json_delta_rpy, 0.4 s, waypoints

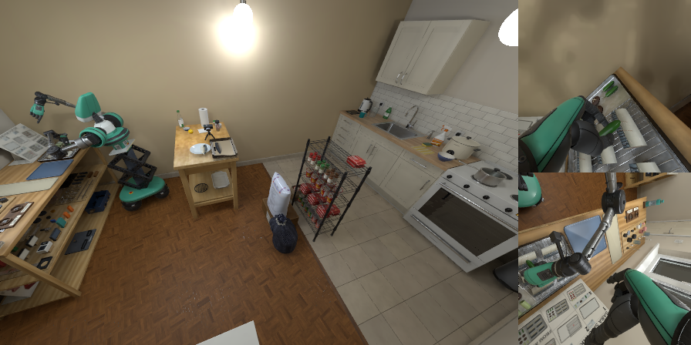R 535 33 1240, 70 -22 -69, -16 88 -44, 72, tips 15 -12 123, 15 105 124, 6 43 74, -10 40 66, -21 40 59. L 532 -43 908, 10 -5 -99, -15 99 -6, 5, tips 16 -34 124, 16 -62 126, 7 -45 63, -10 -43 56, -22 -41 51. Base. Camera -1215 1975 1978, -17 -76 -63, -98 18 5

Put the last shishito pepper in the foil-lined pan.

{"right": {"position": {"x": -0.1, "y": 0.0, "z": -0.4}}, "left": {"position": {"x": -5.0, "y": -104.2, "z": -2.5}, "rotation": {"roll": -2.4, "pitch": -0.7, "yaw": 0.0}, "grip": 0.00, "thumb": {"thumb_x": 1.3, "thumb_y": -10.0, "thumb_z": -3.0}, "index": {"index_x": 1.4, "index_y": 10.3, "index_z": -3.1}, "ring": {"ring_x": -0.1, "ring_y": -0.3, "ring_z": -0.2}, "little": {"little_x": 0.3, "little_y": 0.0, "little_z": 0.0}}}
